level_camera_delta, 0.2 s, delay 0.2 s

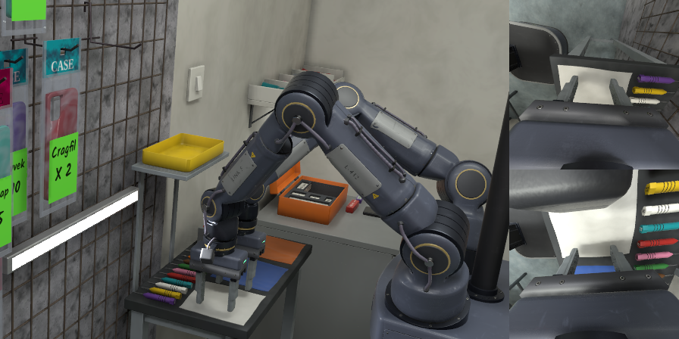R 22 682 1434, -2 100 -5, -94 0 33, 60. L -14 683 1329, 2 100 5, -95 0 33, 60. Base. Camera 713, 3 28 96, 99 -10 0

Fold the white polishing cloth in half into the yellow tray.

R500509500500500500500 L499508500 B500500500
